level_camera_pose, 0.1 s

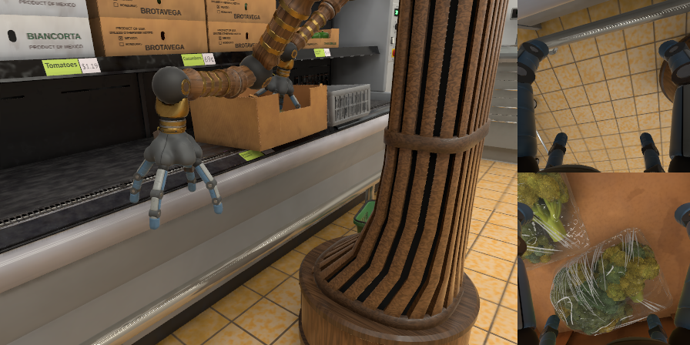R 59 287 1638, -24 97 11, 93 26 -28, 195, tips 0 -125 169, 125 0 169, 0 126 168, -127 0 168. L -218 350 800, -8 100 0, 20 1 98, 195, tips 0 110 179, 110 0 179, 0 -110 179, -110 0 179. Camera 1052, -1 33 94, 100 3 0
R515572659476597511593526472195t500500500i500500500m500500500r500500500 L446588450492600500520501598195t500500500i500500500m500500500r500500500

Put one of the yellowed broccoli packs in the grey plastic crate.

R518572667476596511594526477195t500500499m500499500r510502505
